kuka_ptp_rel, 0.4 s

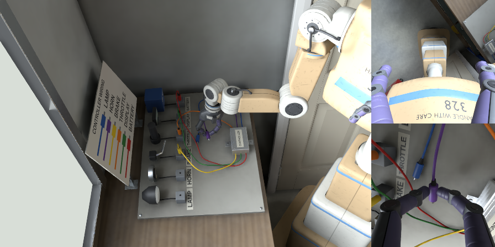R joints 8 -2 58 94 38 -86 121, 210 -562 928, 16 -11 -98, -77 61 -19, 9, tips 0 -13 146, 0 13 146. L joints 161 -12 -117 82 -49 74 -75, 284 -2 1446, 0 0 -100, 0 -100 0, 126, tips 0 75 146, 0 -74 147. Torso joints 738. Base. Camera 851 -1 2090, -42 -45 -79, -63 77 -10

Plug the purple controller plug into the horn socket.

R: PTP_REL {A1 -11.90, A2 -4.56, A3 -20.93, A4 15.66, A5 3.87, A6 10.99, A7 -0.88}
R: GRIP(0.0)
R: SET_thumb({thumb_x 0.0, thumb_y 5.2, thumb_z -2.9})
R: SET_index({index_x 0.0, index_y -9.3, index_z -6.0})
L: PTP_REL {A1 0.01, A2 -0.27, A3 -0.11, A4 -0.33, A5 0.05, A6 0.20, A7 -0.03}
